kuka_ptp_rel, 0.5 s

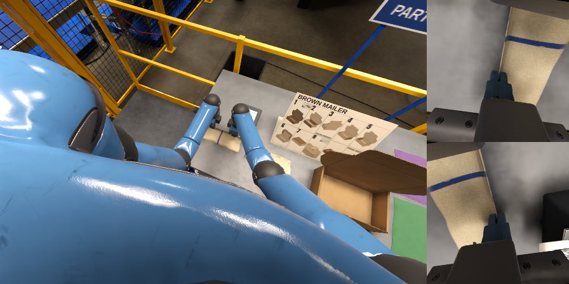R joints -35 31 50 0 -81 -55, 508 88 26, 0 0 -100, 100 0 0, 2. L joints 1 11 80 0 -91 -90, 504 223 27, 0 0 -100, -100 -1 0, 2. Torso joints 746. Base. Camera 84 25 868, 36 17 -92, 42 -91 0

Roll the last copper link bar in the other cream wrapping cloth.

R: PTP_REL {A1 -0.15, A2 -0.92, A3 1.89, A4 -0.07, A5 -0.46, A6 -0.32}
R: GRIP(21.7)
L: PTP_REL {A1 0.05, A2 -0.23, A3 0.48, A4 0.00, A5 -0.23, A6 -0.30}
L: GRIP(20.0)
